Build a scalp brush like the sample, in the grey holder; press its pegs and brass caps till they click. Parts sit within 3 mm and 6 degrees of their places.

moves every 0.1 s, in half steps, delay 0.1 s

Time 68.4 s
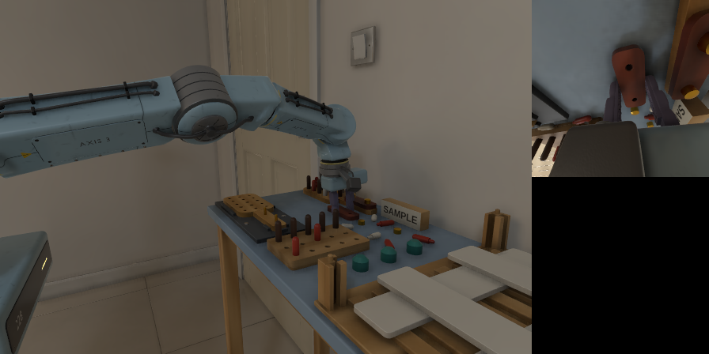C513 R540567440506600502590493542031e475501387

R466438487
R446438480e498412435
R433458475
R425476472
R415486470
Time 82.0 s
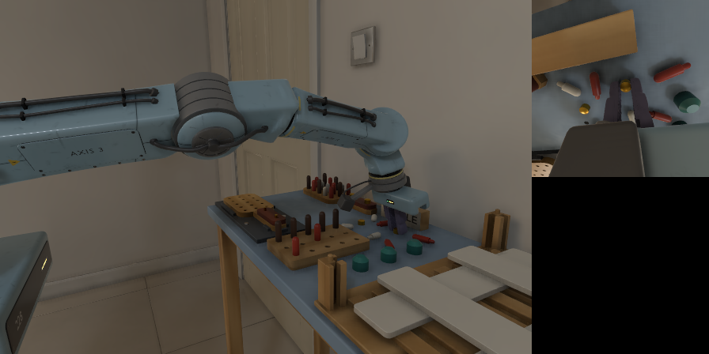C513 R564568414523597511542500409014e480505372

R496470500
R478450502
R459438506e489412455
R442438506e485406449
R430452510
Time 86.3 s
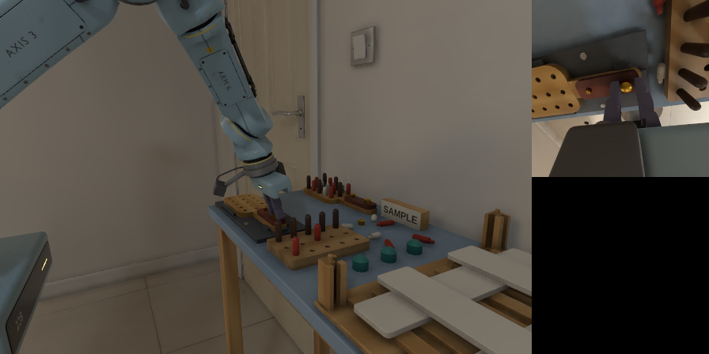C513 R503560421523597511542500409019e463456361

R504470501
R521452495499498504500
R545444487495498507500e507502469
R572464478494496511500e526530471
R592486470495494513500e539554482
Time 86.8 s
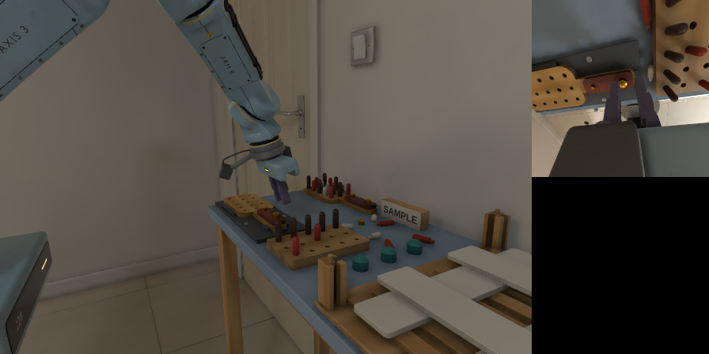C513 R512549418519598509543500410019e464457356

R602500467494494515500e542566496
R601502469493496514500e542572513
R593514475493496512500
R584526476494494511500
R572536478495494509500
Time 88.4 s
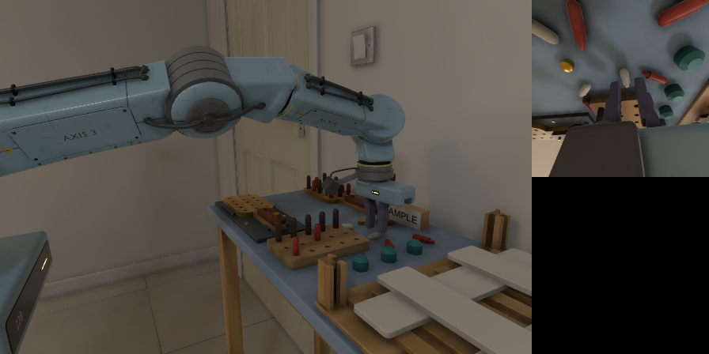C513 R550564407500600500550500413019e480497369

R499514502
R499518502
R500516500
R501514498
R501510496
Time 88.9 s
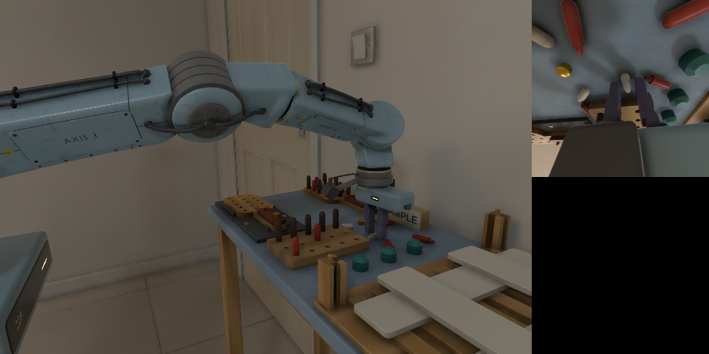C513 R550568407500600500550500413019e480500370

R501506498
hold
hold
hold
hold
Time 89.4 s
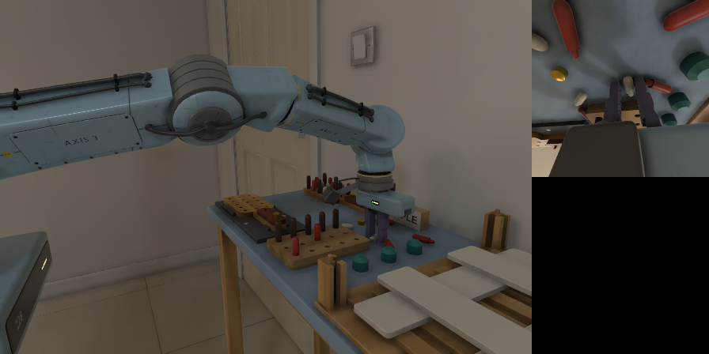C513 R550569407500600500550500413019e480500369

hold
R500500500500500500481
hold
hold
hold
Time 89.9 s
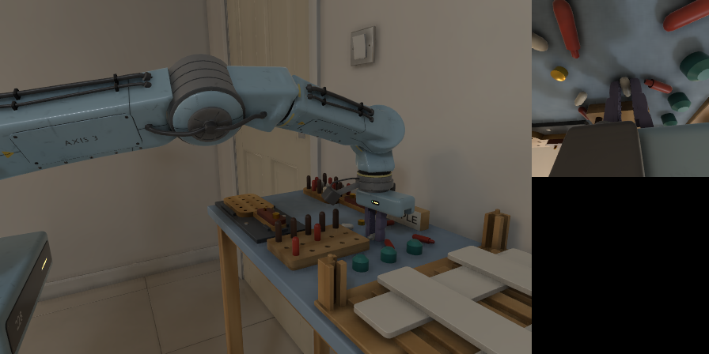C513 R550569407500600500550500413011e480500369

hold
hold
R500496500
R500484500
R497466501500496500500
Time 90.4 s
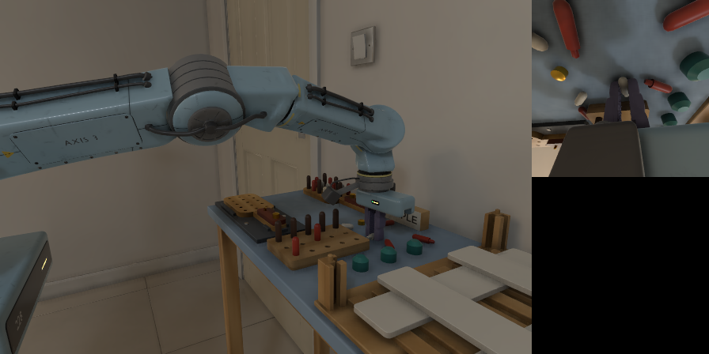C513 R550567407500600500550500413010e480499369

R492444505500488500500
R485430512500480500500
R477438517500472500500
R473458522500466500500e491460490
R473480522500462500500e493474489
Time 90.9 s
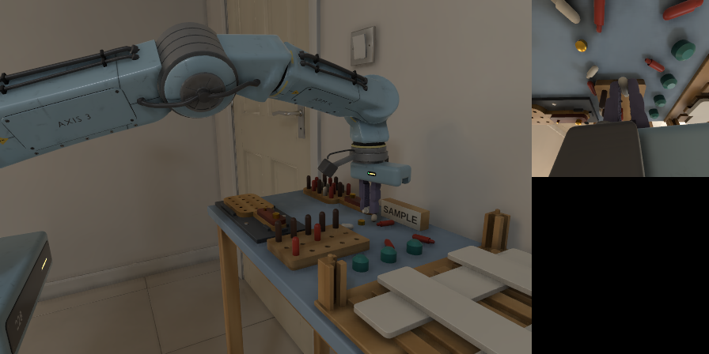C513 R546553410500600500564500423010e477487368

R471494521500462500500e496478492
R471500521500464500500
R471500521500464500500
R473502520499464502500
R473500522500462500500
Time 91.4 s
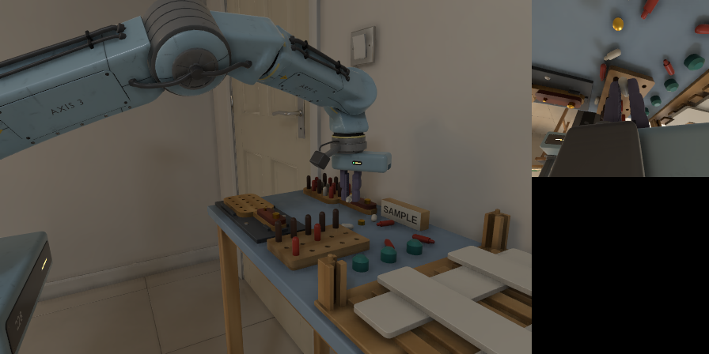C513 R538552416500600500587500451010e476482367

R471500521500462500500
R471500521500464500500
R473500522500464500500
R471502521500462500500
R471512521500462500500e501500496
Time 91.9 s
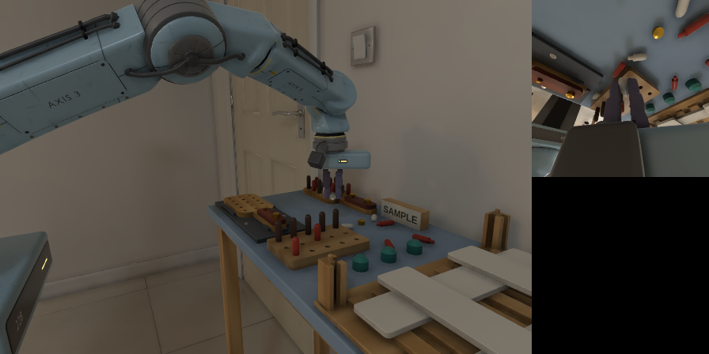C513 R530552422500600500599500485010e474478367

R473528522499464502500
R473548520499466502500
R477560517500472500500
R488558508500484500500
R497546503500494500500
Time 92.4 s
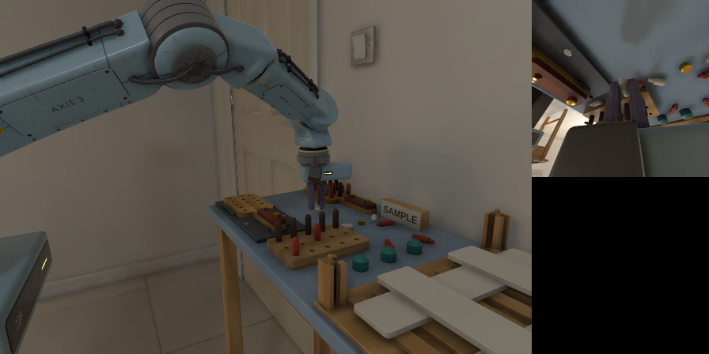C513 R524563427500600500599500515010e476483368

R497530501
R498518499
R500508500
hold
hold
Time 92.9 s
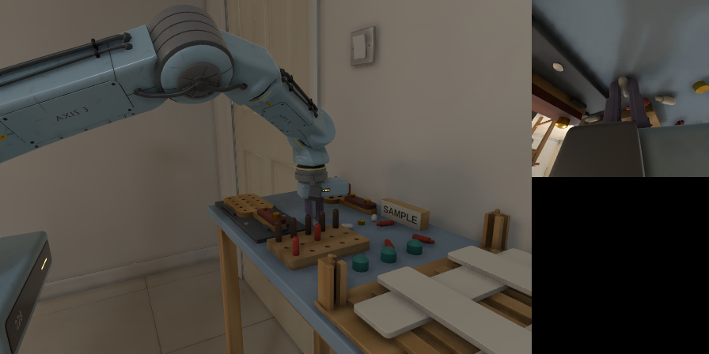C513 R523569427500600500599500516010e477486368

R500500500
hold
hold
hold
R500500500500500500510
R500500500500500500508
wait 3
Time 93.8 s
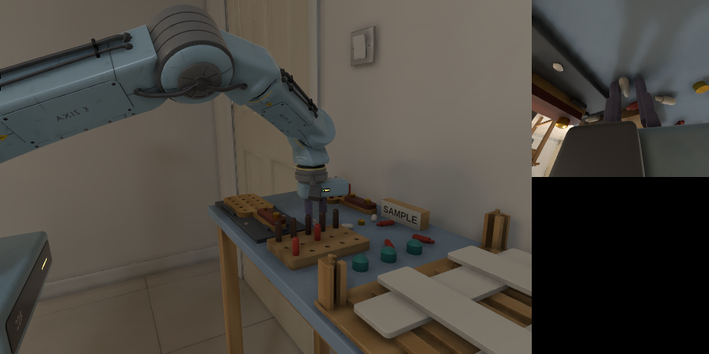C513 R523569427500600500599500516019e477486368

R500490500
R500476500
R504454489
R514436473
R524432451
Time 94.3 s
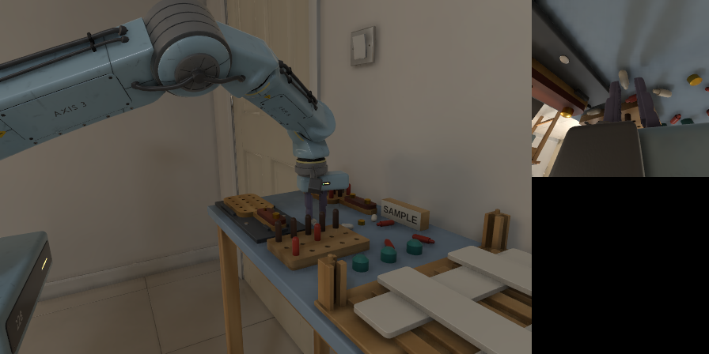C513 R524560424500600500599500516019e475480366

R531440439
R531462439
R524486451
R515502471e506508479
R505510491
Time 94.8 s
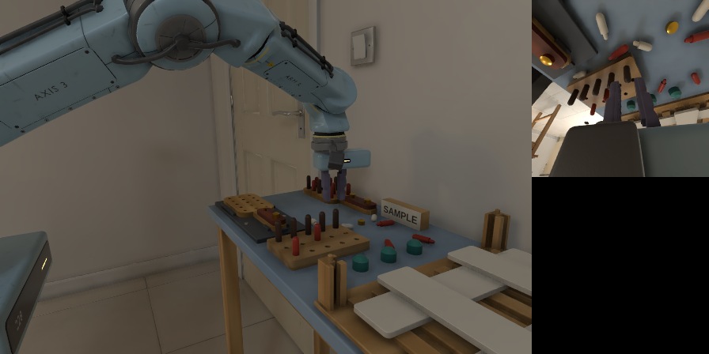C513 R531551411500600500599500517019e475476357

R503510499
hold
hold
hold
hold
R497512501502498501500
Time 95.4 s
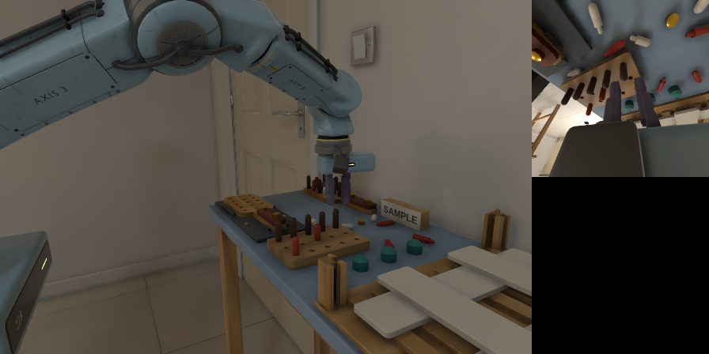C513 R532552411500600500599500517019e475477357

R496522500
R498526499
R500524500
R502522501
R502516501
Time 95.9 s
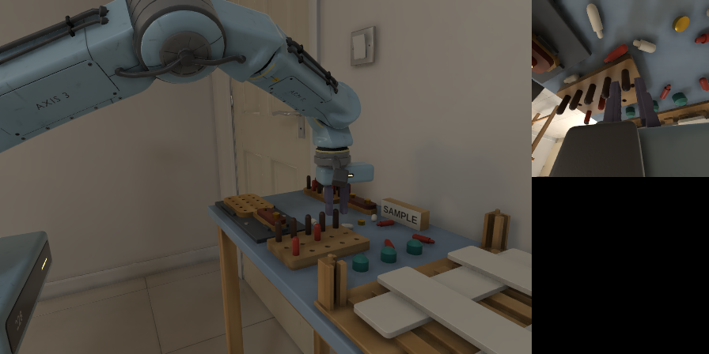C513 R531559411500600500598500517019e476480357

R502508501
hold
hold
R500500500500500500482
hold
hold
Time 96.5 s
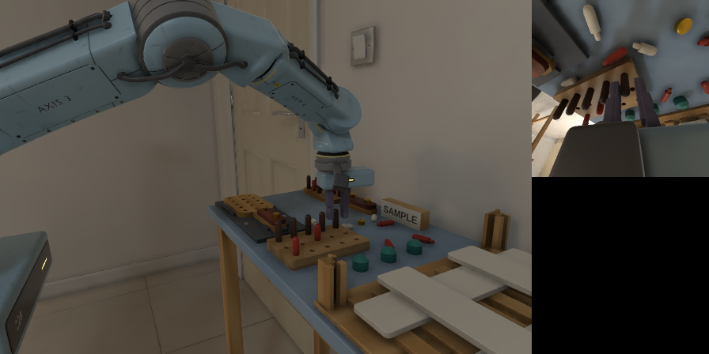C513 R531560411500600500598500517014e477481357

hold
hold
hold
R500496500
R500484500
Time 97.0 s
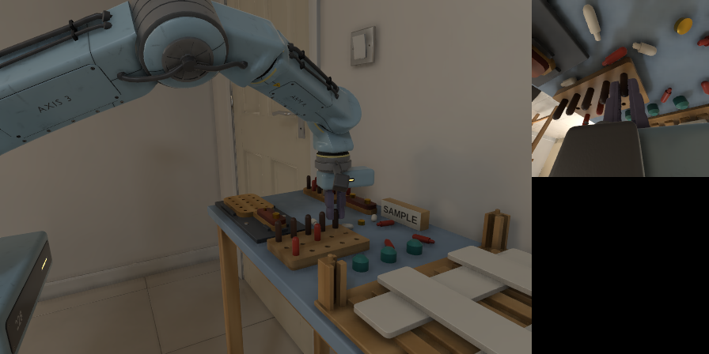C513 R531559411500600500598500517010e477480357

R497466503
R486442516
R472428534
R453442557
R438466575e481472534
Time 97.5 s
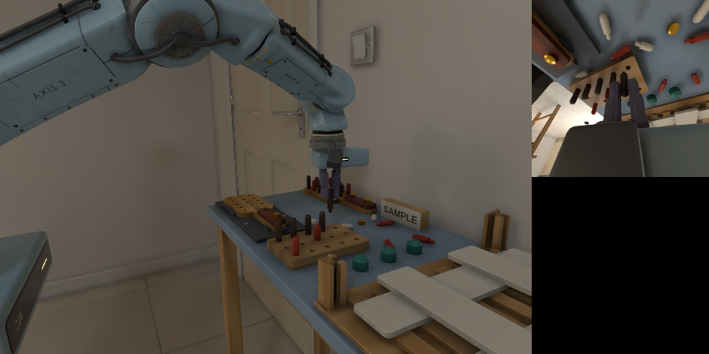C513 R525545418500600501598500517010e472471361

R430484585e485482539
R428496584e485486546
R427500586e484490549
R427500586e484494554
R429502587e483498556
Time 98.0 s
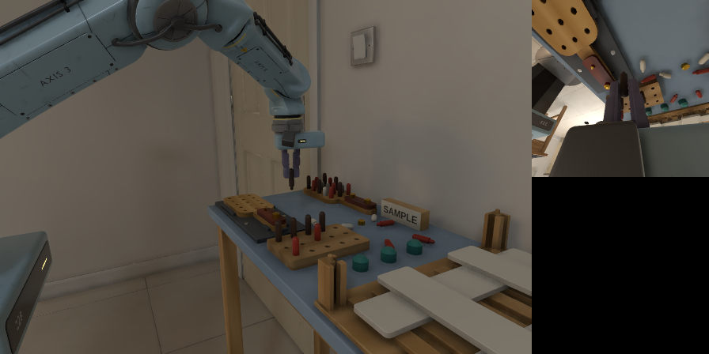C513 R508543439500600500598500517010e468467373

R430508585e485504558
R439530573e491516554
R451546557e495524547
R473546533e502526529
R491532514
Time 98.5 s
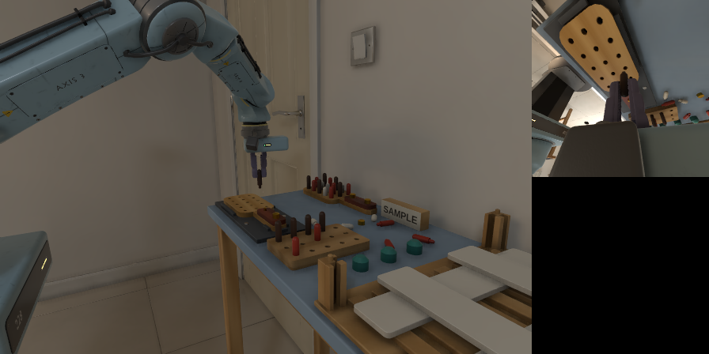C513 R491550458499600500598501518010e465472387

R500516500
hold
hold
hold
hold
R502506501
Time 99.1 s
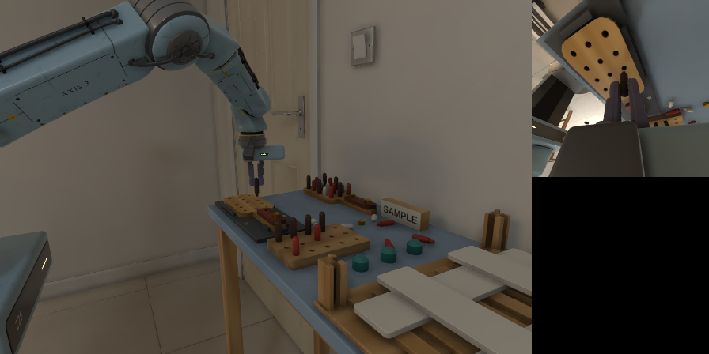C513 R491553459500600500598500517010e466473387

R502514501
R502518501
R500516500
R498516499
R498520499
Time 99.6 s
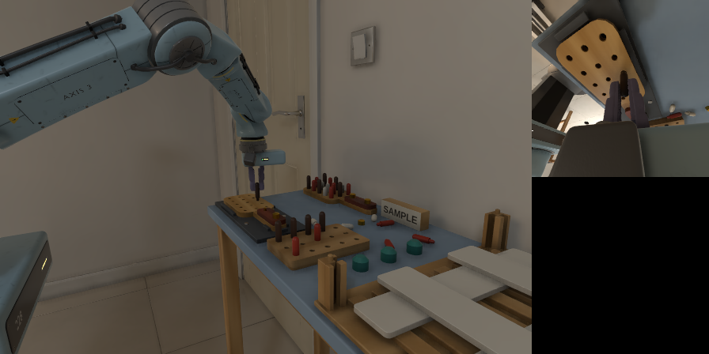C513 R491557459500600501598500517010e467475387

R499524497
R499526497497500501500
R499520497
hold
R498508499499500502500
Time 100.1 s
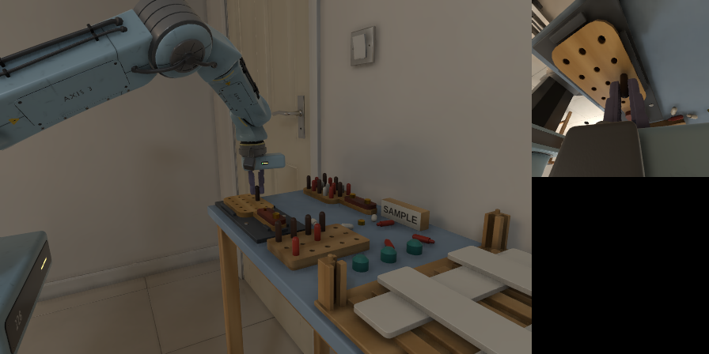C513 R491559459500600500599500517011e467476388

R500500500500500500500
R500498500
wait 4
R500498500
hold
R500498500
hold
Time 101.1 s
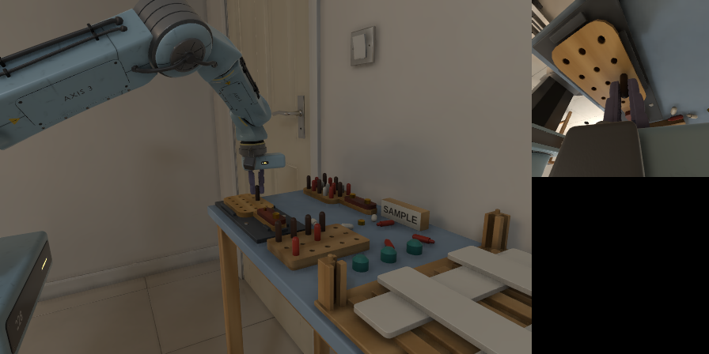C513 R491559459500600500599500517010e467475388

hold
R500498500500500500510
R500498500500500500508
hold
hold
R500494500
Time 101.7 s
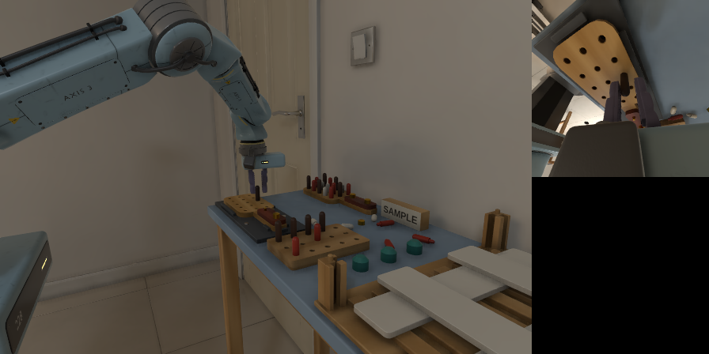C513 R491558459500600500598500517019e467475388

R497482501
R498468499
R501462496498500499500
R514468486490500498500
R528484472480500497500
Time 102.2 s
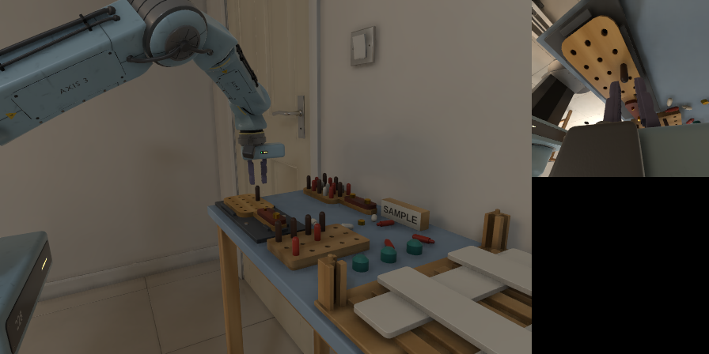C513 R492551457501600497599500517019e464471388

R540496462472500496500e494510521
R548498452468500494500
R549500448464500493500
R550498446462502494500
R551498449463502495500
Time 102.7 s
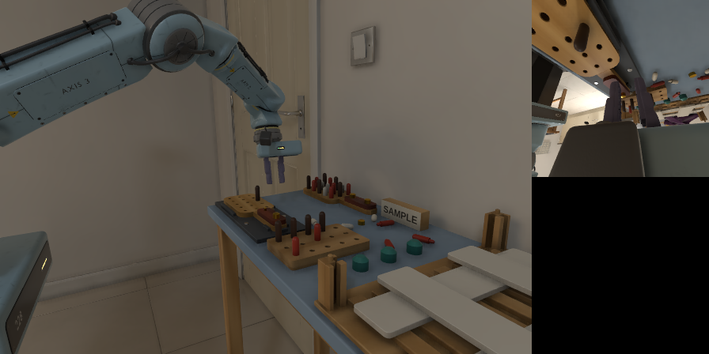C513 R505550444506594467599500517019e462474396

R551498449464500493500
R549504448464498493500
R551514449464500493500
R547532454466500494500
R540552462470500495500
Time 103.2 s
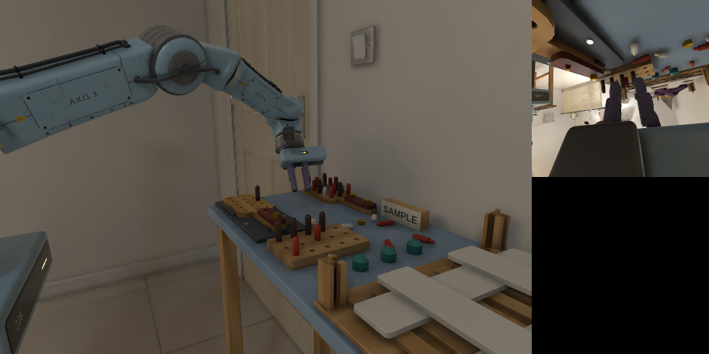C513 R520555429511576436599500516019e462486405

R528554472478500496500
R514540484488500498500
R504522495
R500510500
hold
